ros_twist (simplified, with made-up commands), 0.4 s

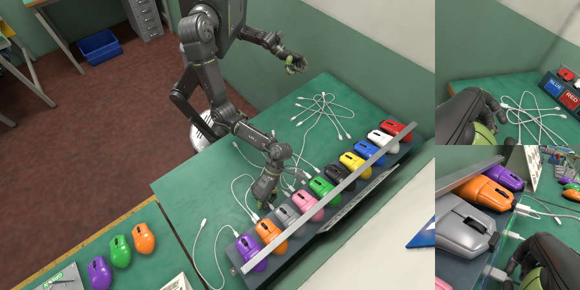R 468 -570 33, 37 -21 -90, -50 -87 0, 1, tips 14 34 108, 18 56 110, 6 45 63, -10 43 56, -22 42 51. L 400 72 96, 50 -72 -47, -82 -57 0, 10, tips 17 -29 106, 17 -65 108, 6 -43 74, -10 -40 66, -21 -39 59. Base. Camera 408 -801 855, -24 42 -87, 91 41 -5

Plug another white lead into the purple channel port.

right_twist: {linear: {x: -0.007, y: 0.003, z: 0.000}, angular: {x: 0.01, y: 0.01, z: 0.01}}
right_gripper: {position: 0.000}
right_thumb: {thumb_x: 0.000, thumb_y: 0.000, thumb_z: 0.000}
right_index: {index_x: 0.000, index_y: 0.000, index_z: 0.000}
right_middle: {middle_x: 0.000, middle_y: 0.000, middle_z: 0.000}
right_ring: {ring_x: 0.000, ring_y: 0.000, ring_z: 0.000}
right_little: {little_x: 0.000, little_y: 0.000, little_z: 0.000}
left_twist: {linear: {x: 0.000, y: 0.000, z: 0.000}, angular: {x: 0.00, y: 0.00, z: 0.00}}
left_gripper: {position: 0.010}
left_thumb: {thumb_x: 0.000, thumb_y: 0.000, thumb_z: 0.000}
left_index: {index_x: 0.000, index_y: 0.000, index_z: 0.000}
left_middle: {middle_x: 0.000, middle_y: 0.000, middle_z: 0.000}
left_ring: {ring_x: 0.000, ring_y: 0.000, ring_z: 0.000}
left_little: {little_x: 0.000, little_y: 0.000, little_z: 0.000}
cmd_vel: {linear: {x: 0.000, y: 0.000}, angular: {z: 0.000}}
